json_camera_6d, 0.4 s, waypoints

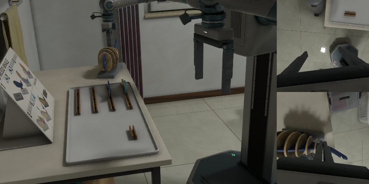R -159 -239 2045, 5 93 37, 17 -37 91, 5. L 217 -31 1058, 5 93 36, -39 -32 86, 128. Base. Camera 1353, -5 -93 -36
{"right": {"position": [-0.159, -0.239, 2.045], "rotation": [-0.984, -0.019, 0.176, 0.171, -0.369, 0.914], "gripper": 0.005}, "left": {"position": [0.217, -0.031, 1.058], "rotation": [-0.918, 0.189, -0.349, -0.393, -0.316, 0.863], "gripper": 0.128}, "base": [0.000, 0.000, 0.000]}

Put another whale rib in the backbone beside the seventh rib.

{"right": {"position": [-0.158, -0.232, 2.047], "rotation": [-0.984, -0.021, 0.175, 0.171, -0.368, 0.914], "gripper": 0.000}, "left": {"position": [0.217, -0.031, 1.058], "rotation": [-0.918, 0.190, -0.349, -0.393, -0.316, 0.863], "gripper": 0.128}, "base": [0.000, 0.000, 0.000]}
